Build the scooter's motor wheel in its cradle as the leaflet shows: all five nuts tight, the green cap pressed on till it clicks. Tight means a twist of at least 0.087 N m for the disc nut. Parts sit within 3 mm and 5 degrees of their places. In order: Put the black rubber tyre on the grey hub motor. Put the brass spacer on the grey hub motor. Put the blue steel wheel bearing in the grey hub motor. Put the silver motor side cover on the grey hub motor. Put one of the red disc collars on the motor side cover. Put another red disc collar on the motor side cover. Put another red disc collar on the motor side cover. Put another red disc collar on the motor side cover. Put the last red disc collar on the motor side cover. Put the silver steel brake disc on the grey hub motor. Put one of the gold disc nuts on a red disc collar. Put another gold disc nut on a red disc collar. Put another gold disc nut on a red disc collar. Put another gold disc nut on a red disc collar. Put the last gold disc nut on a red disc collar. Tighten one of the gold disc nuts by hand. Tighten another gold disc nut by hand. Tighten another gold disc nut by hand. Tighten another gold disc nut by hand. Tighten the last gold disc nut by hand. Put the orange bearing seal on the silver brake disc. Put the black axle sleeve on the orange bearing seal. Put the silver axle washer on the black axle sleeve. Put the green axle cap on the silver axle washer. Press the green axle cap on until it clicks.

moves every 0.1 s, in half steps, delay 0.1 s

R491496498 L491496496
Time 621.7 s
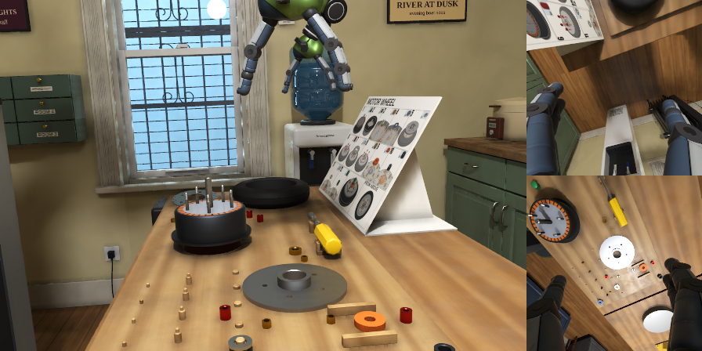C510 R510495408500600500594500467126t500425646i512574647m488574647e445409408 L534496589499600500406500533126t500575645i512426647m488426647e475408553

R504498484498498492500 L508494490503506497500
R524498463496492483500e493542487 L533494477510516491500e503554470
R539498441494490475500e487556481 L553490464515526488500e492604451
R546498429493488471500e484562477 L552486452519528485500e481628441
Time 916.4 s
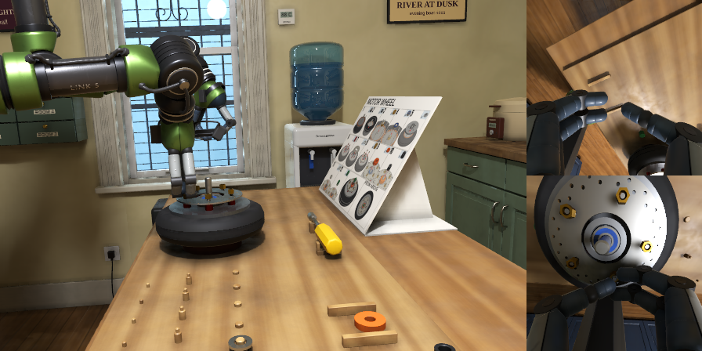C510 R462543442500600500518500402000t500493627i512511631m488500626e388484386 L465528539500600500591500459016t500517629i512484631m488485631e379484497

R500512500500576502500
R500510500500578500500
R500510500500578500500
R500510500500580500500
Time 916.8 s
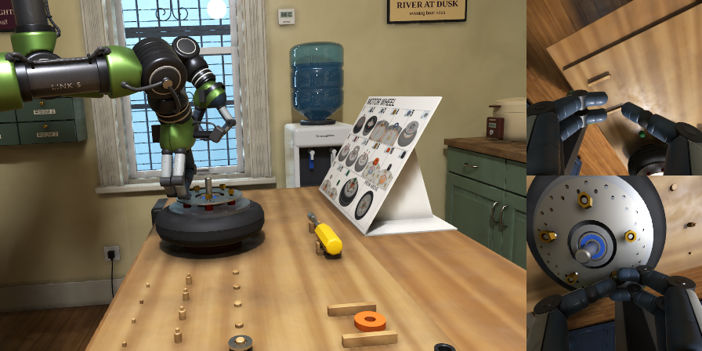C510 R462543442500600499476499403000t500493627i512512631m488500626e382484384 L465528539500600500591500459016t500517629i512484631m488485631e379484497

R500510500502566500500i500481488
R500510498502542500500
hold
hold
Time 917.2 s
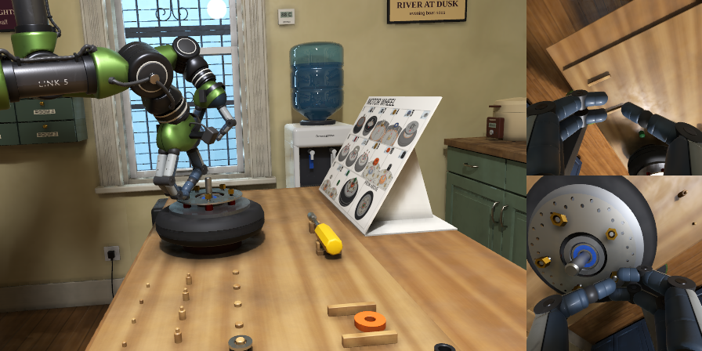C510 R462543443501600500450500413000t500493627i512512631m488500626e380484382 L465528539500600500591500459016t500517629i512484631m488485631e379484497

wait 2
R499508496t500509495i500486491m500496497
R499504496500502502500t500503498i500495497m500499499
R497502497t500499500i500501500m500501500
R497498497t500498500i500502500m500502500
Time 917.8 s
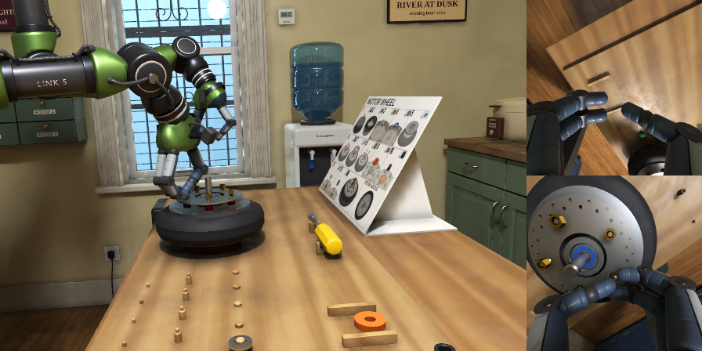C510 R462543443500600500449500414000t500493627i512512631m488500627e380484382 L465528539500600500591500459016t500517629i512484631m488485631e379484497

Rt500496500i500504500m500503500
R499496496t500495500i500505500m500504500
Rt500493502i500502500m500510502
R498496499t500494502m500510503
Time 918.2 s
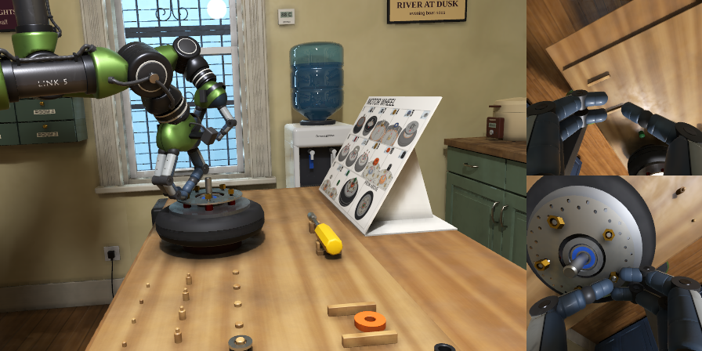C510 R462543442500600500449500414005t500488627i512516631m488504627e380484382 L465528539500600500591500459016t500517629i512484631m488485631e379484497

Rt500497502i500499500m500509503
hold
Rt500500501
hold
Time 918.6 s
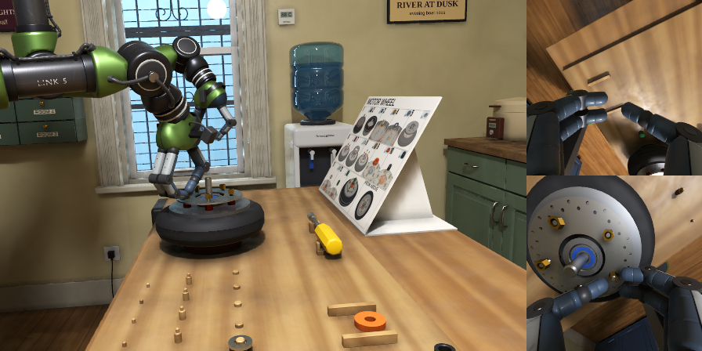C510 R462543442500600500449500414014t500484629i512515631m488514630e380484382 L465528539500600500591500459016t500517629i512484631m488485631e379484497

R498500499500484500500
R497500497500452500500
R499500494500422500500
R499498494500404500500
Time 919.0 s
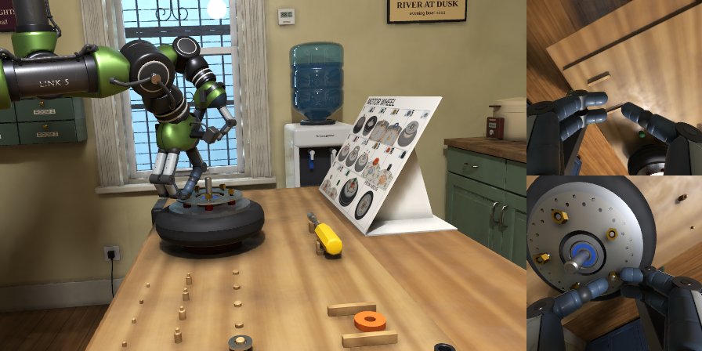C510 R462543442500600500467499406014t500484629i512515631m488514630e381484383 L465528539500600500591500459016t500517629i512484631m488485631e379484497

R499498496502396500500
R499498496502394500500
R501498496502394500500
R500498494500394500500
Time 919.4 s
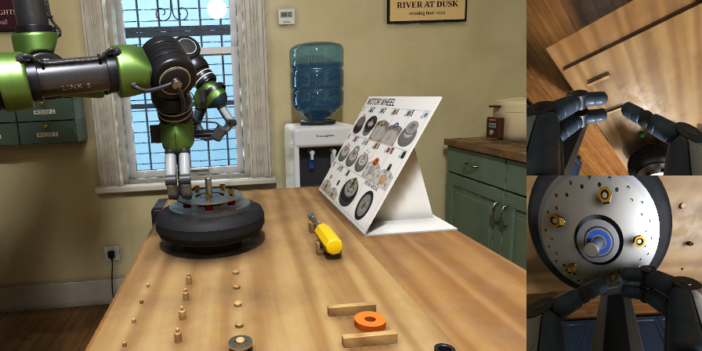C510 R462543441500600500525500403014t500484629i512515631m488514630e388484387 L465528539500600500591500459016t500517629i512484631m488485631e379484497

R500498494500396500500
R503498495500396502500
R503498497500414502500
R502498500500444502500
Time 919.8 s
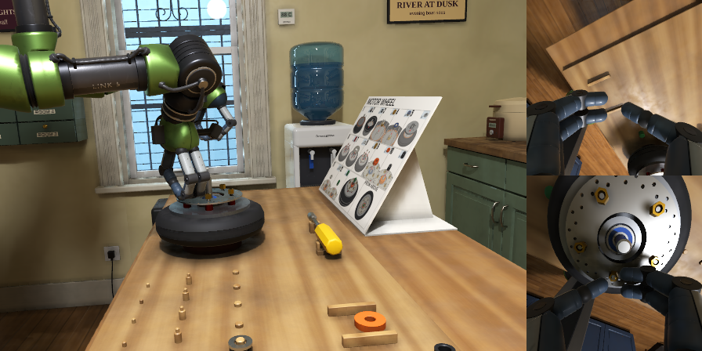C510 R463543441500600500573500432014t500484629i512515631m488514630e397484391 L465528539500600500591500459016t500517629i512484631m488485631e379484497

hold
hold
hold
hold
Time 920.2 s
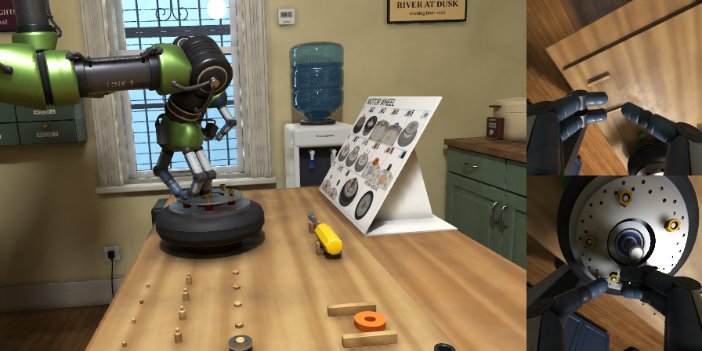C510 R463543441500600500581500441013t500484629i512515631m488514630e399483392 L465528539500600500591500459016t500517629i512484631m488485631e379484497

hold
Rt500504500i500496500m500497501
Rt500505500i500495500m500496501
Rt500505500i500495500m500495500
Rt500505500i500495500m500495500
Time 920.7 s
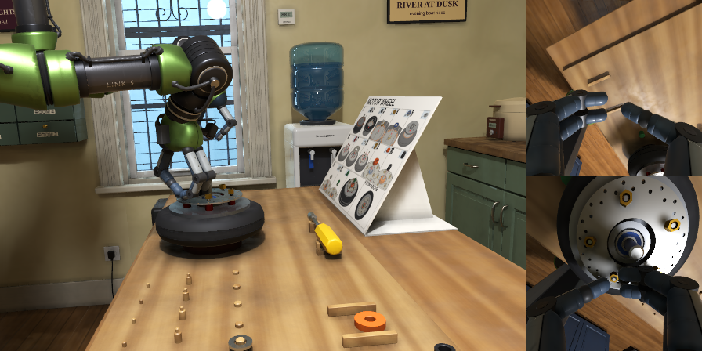C510 R463543441500600500581500441007t500488629i512511631m488512631e399483392 L465528539500600500591500459016t500517629i512484631m488485631e379484497

Rt500503500i500495500m500495500
Rt500499500i500500499m500495500
Rt500504497i500496497m500498498
Rt500511493i500491495m500495496
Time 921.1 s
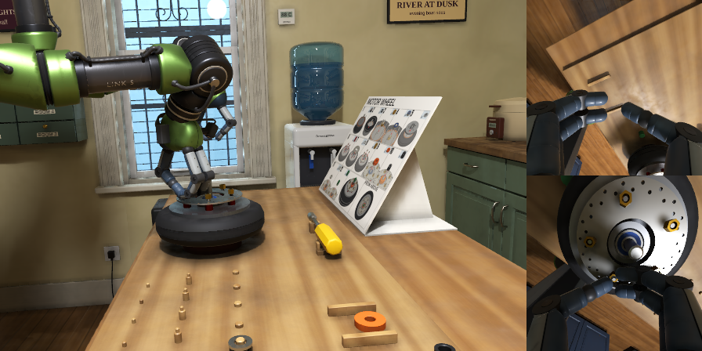C510 R463543441500600500580500441002t500489630i512510631m488506631e399483392 L465528539500600500591500459016t500517629i512484631m488485631e379484497

Rt500516488i500487492m500491493
Rt500514489i500485491m500491494
Rt500515489i500484490
hold
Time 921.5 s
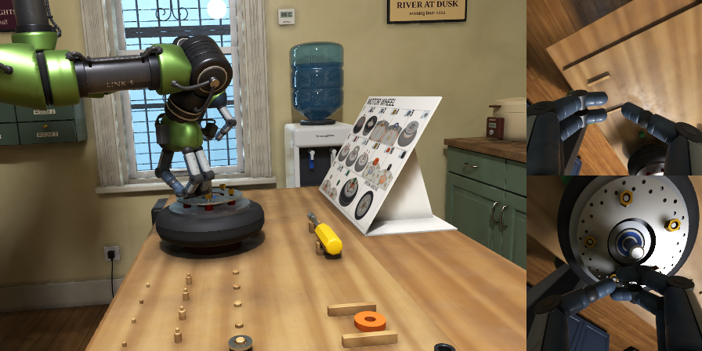C510 R463543441500600500581500441000t500493627i512511631m488500626e399483392 L465528539500600500591500459016t500517629i512484631m488485631e379484497

Rm500495497
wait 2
R500504498
R500506498
R500510498
R500512498500504500500
R498514499498524500500
R498512499498548500500
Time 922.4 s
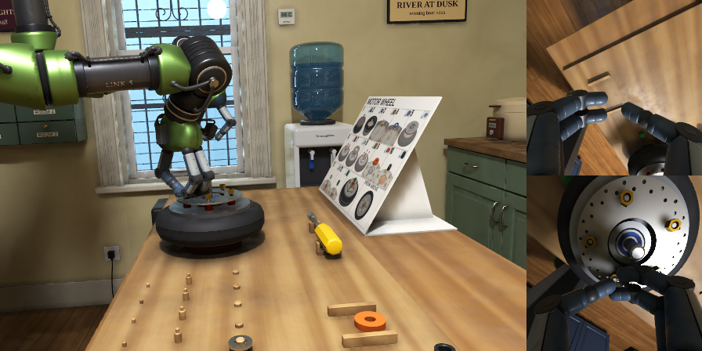C510 R462543441500600501580500440000t500493627i512511631m488500626e399483392 L465528539500600500591500459016t500517629i512484631m488485631e379484497

R498512499500566500500
R498512499500576502500t500513491i500482490
R498510500500578502500
R498510500500580502500
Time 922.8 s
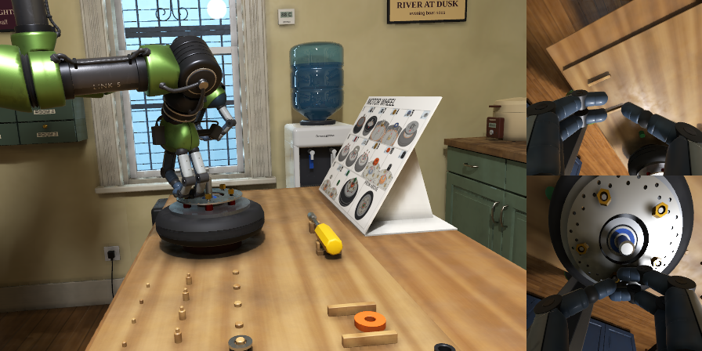C510 R462543441500600500555500416000t500493626i512512631m488500626e393484389 L465528539500600500591500459016t500517629i512484631m488485631e379484497

R498510500500580500500
R498510500500576500500
R500510498500556500500
hold
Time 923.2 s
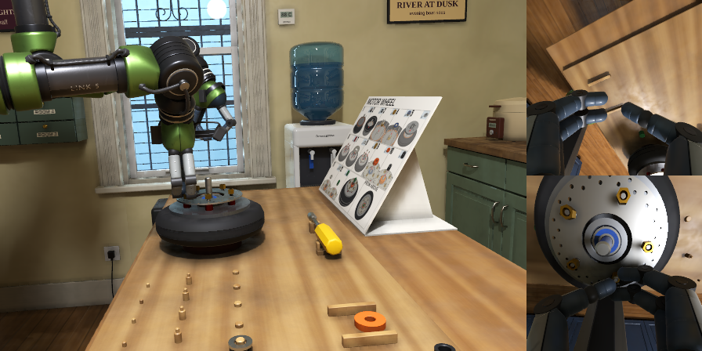C510 R462543442501600500516500401000t500493626i512512631m488500626e387484386 L465528539500600500591500459016t500517629i512484631m488485631e379484497

hold
R497508495
R497508495500502502500t500513492i500481488
hold
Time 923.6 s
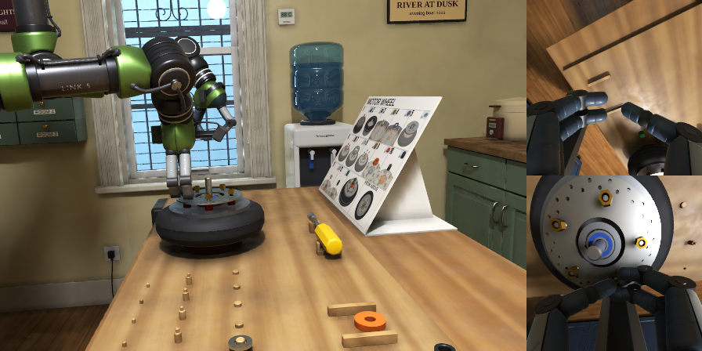C510 R462543442501600500507500400000t500494626i512512632m488500626e386484386 L465528539500600500591500459016t500517629i512484631m488485631e379484497

Rt500507497i500490495m500498499
R497504495t500500499i500499500m500499500
R497502495t500498500i500501500m500501500
R497500495t500497500i500503500m500503500
R497496497t500496500i500505500m500504500
Rt500494501i500506500m500510501
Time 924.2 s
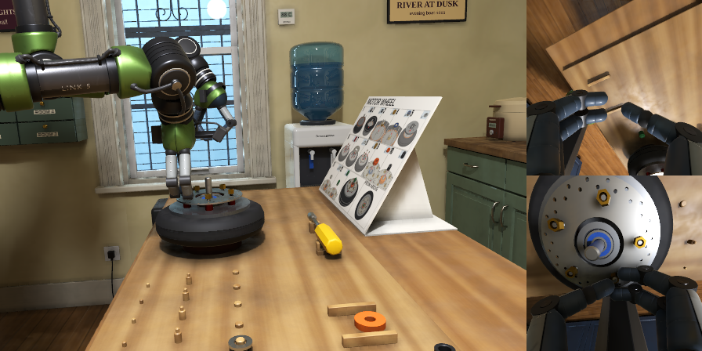C510 R462543442500600500506500400001t500490626i512514631m488502626e386484386 L465528539500600500591500459016t500517629i512484631m488485631e379484497

R498496499t500493503i500503500m500510503
Rt500496503i500499499m500509503
Rt500498502m500506503
hold
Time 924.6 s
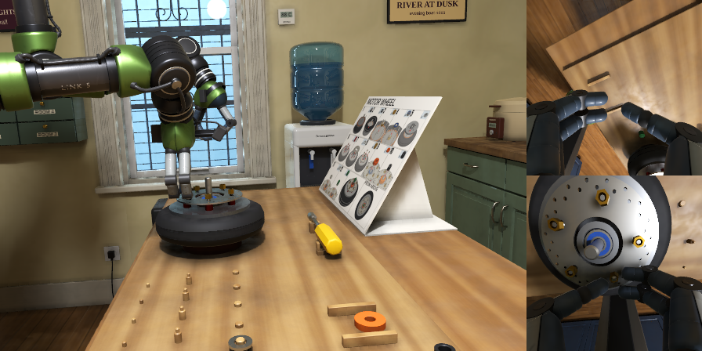C510 R462543442500600500506500400013t500484629i512516631m488513629e386484386 L465528539500600500591500459016t500517629i512484631m488485631e379484497

hold
Rt500499501i500501500m500502501 L505500464500506500500
L512502427500512500500
L518502390500520500500
